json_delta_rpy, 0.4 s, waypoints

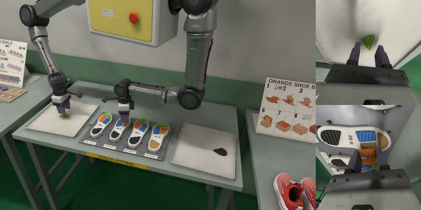R 14 70 75, 0 0 -100, 86 51 0, 39. L -78 410 54, 1 0 -100, -95 -31 0, 40. Base. Camera -726 -483 767, 74 37 -55, 47 -88 5

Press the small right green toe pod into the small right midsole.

{"right": {"position": {"x": 0.8, "y": -0.2, "z": -7.0}, "rotation": {"roll": 0.1, "pitch": 0.0, "yaw": 0.0}, "grip": 0.31}, "left": {"position": {"x": 0.1, "y": 0.2, "z": -9.0}, "rotation": {"roll": 0.1, "pitch": 0.0, "yaw": -0.1}}, "base": {"forward": 0.0, "left": -0.1, "turn_left": 0.0}}
